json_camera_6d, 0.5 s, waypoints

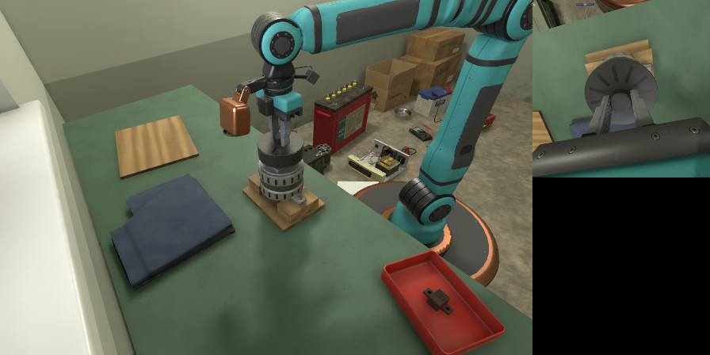R 33 -98 701, 7 76 65, 59 49 -64, 31. Base. Camera 1391, -7 -76 -64
{"arm": {"position": [0.033, -0.098, 0.701], "rotation": [0.806, -0.424, 0.413, 0.588, 0.492, -0.642], "gripper": 0.031}, "base": [0.000, 0.000, 0.000]}

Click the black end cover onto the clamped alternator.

{"arm": {"position": [0.035, -0.086, 0.713], "rotation": [0.811, -0.416, 0.410, 0.581, 0.493, -0.648], "gripper": 0.000}, "base": [0.000, 0.000, 0.000]}
